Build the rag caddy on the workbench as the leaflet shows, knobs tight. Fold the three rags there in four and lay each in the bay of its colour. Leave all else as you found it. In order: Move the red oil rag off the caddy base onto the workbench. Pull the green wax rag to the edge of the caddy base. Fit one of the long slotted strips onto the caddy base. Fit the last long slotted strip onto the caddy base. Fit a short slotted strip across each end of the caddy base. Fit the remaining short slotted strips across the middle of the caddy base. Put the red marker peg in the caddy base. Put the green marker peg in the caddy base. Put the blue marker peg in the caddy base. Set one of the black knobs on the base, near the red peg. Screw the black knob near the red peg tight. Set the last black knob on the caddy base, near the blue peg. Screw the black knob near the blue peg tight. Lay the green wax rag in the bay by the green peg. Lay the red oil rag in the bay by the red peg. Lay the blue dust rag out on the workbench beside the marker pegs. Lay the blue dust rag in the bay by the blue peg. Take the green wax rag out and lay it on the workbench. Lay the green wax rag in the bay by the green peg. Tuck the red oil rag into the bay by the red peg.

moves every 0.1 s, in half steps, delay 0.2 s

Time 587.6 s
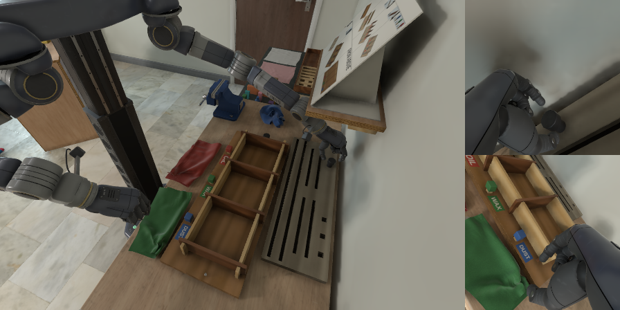C548 R437639324505600501598495517023t515521624i515573626m506543574r490541566l478539559e332586319 L598664398519598493408521534027t515482624i515424625m506456574r490460566l478461560e509605465

L501510501503500508500i500501500
L501510501502500507500
hold
hold
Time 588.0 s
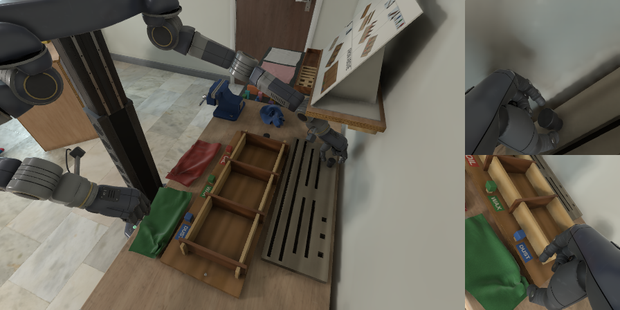C548 R437639324505600501598495517023t515521624i515573626m506543574r490541566l478539559e332586319 L599666398513599496407514535026t515482625i515425625m506456574r490460566l478461560e510603461

L497498500500500500500
hold
Lt500496500i500504500
Lt500489500i500511500
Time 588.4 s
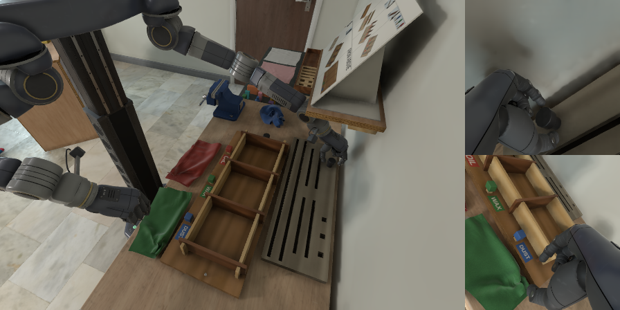C548 R437639324505600501598495517023t515521624i515573626m506543574r490541566l478539559e331586319 L599667398512599496407513535026t515482625i515425625m506456574r490460566l478461560e510603460

Lt500495499i500504499
Lt500498500i500502500
Lt500498500i500503500
Lt500492499i500509499m500500499r500500498l500500499
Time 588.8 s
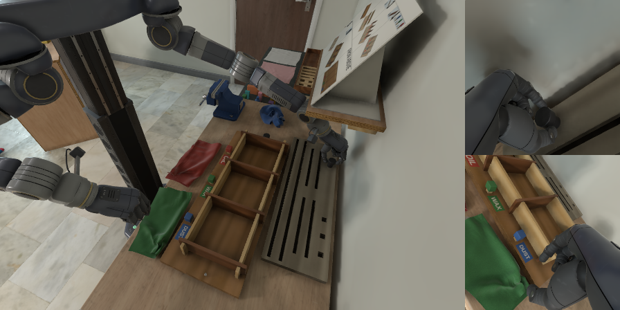C548 R437639324505600501598495517023t515521624i515573626m506543574r490541566l478539559e331586319 L599667398512599496407513535016t515475624i515431625m506456574r490460566l478461560e510603460

Lt501487497i501513497m500500497r500500497l501500497
Lt501486496i502514496m500500497r500500497
Lt501485496i502514496m500500497r500500497l501499497
Lm500500497r500500497
